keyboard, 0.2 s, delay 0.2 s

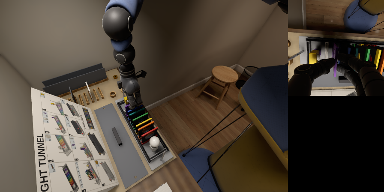R -53 536 386, 5 99 -9, 50 -10 -86, 0, tips 0 -12 176, 15 11 178, -15 10 178. Base. Camera 663, 1 78 62, 100 -1 0

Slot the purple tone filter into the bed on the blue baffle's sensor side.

> z6 thumb 0 -1 0 index 0 1 0 middle 0 1 0
